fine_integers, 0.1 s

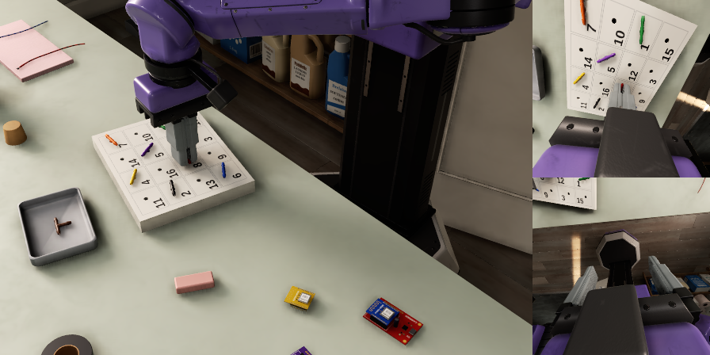R 348 -89 217, 0 0 -100, 0 -100 0, 94. L 548 63 36, 0 0 -100, -98 22 0, 4. Camera 976 611 579, -56 -52 -65, -68 74 -1
34753,-8874,21711,-31414,-4,8,9400,54784,6275,3649,19658,-24503,-3,380

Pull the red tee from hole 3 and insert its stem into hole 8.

34736,-8873,21722,-31415,-4,6,9400,54789,6259,3164,19651,-24503,-13,4
